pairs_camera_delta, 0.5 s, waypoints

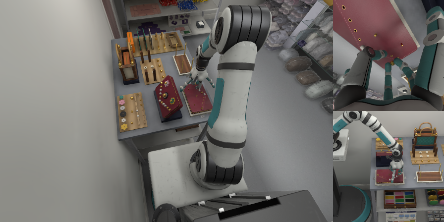R 192 -169 954, 0 50 87, -15 -86 49, 25, tips 0 -19 146, 105 -34 135, 13 17 146, -13 16 146, -105 -34 135. Base. Head -12 60. Camera 825, 0 -50 -87

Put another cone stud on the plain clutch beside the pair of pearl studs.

position x=+0 y=+8 z=+13 rotation rx=+0.0 ry=+0.0 rz=+0.1 grip=-1 thumb thumb_x=+0 thumb_y=+0 thumb_z=+0 index index_x=+1 index_y=-1 index_z=+0 middle middle_x=-1 middle_y=+0 middle_z=+0 ring ring_x=+2 ring_y=+0 ring_z=-1 little little_x=-1 little_y=+0 little_z=+0 | base forward=+0 left=+0 turn_left=+0.0
